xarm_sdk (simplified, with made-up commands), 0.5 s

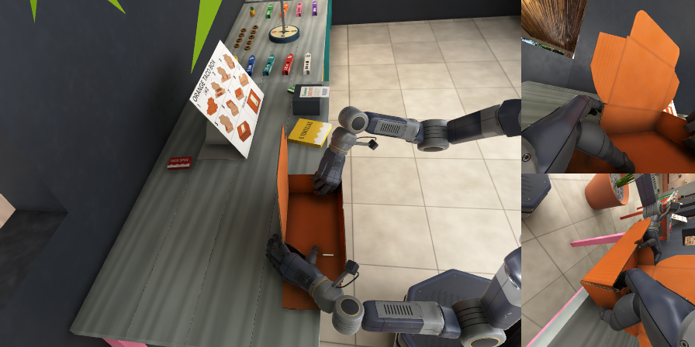R 603 -22 32, 58 -2 -81, -31 92 -24, 15, tips 16 33 123, 24 65 124, 7 61 123, -11 48 62, -22 42 51. L 596 214 34, 47 -80 -38, -84 -28 -46, 96, tips 26 15 122, 21 -102 125, 4 -107 125, -13 -107 122, -28 -105 102. Base. Camera 354 710 874, 37 -60 -70, -90 -42 -12
right.set_servo_cartesian([602.6, -22.0, 31.6, -163.4, 31.9, -152.2])
right.set_gripper_position(136)
right.move_thumb(16.4, 32.6, 123.1)
right.move_index(23.6, 64.6, 123.9)
right.move_middle(6.7, 61.2, 123.2)
right.move_ring(-10.9, 48.3, 62.1)
right.move_little(-21.6, 42.0, 51.1)
left.set_servo_cartesian([596.1, 214.3, 33.7, -129.7, -53.3, -115.9])
left.set_gripper_position(850)
left.move_thumb(25.7, 15.3, 121.8)
left.move_index(20.9, -102.0, 125.4)
left.move_middle(3.9, -106.5, 125.3)
left.move_ring(-12.5, -106.7, 121.6)
left.move_little(-28.0, -104.6, 102.1)
base.move(0.0, 0.0, 0.0)

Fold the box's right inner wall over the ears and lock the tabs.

right.set_servo_cartesian([603.3, -22.6, 31.2, -161.0, 31.3, -151.0])
right.set_gripper_position(0)
right.move_thumb(17.0, 49.8, 117.7)
right.move_index(22.7, 59.4, 123.2)
right.move_middle(5.5, 55.4, 121.3)
right.move_ring(-10.4, 41.8, 64.0)
right.move_little(-20.9, 40.0, 56.2)
left.set_servo_cartesian([597.7, 213.0, 23.0, -129.3, -51.5, -116.6])
left.move_thumb(11.6, 15.9, 119.9)
left.move_index(21.7, -105.5, 124.3)
left.move_middle(3.9, -106.0, 125.3)
left.move_ring(-12.6, -106.9, 121.5)
left.move_little(-28.2, -104.4, 102.2)
base.move(0.0, -0.1, 0.0)
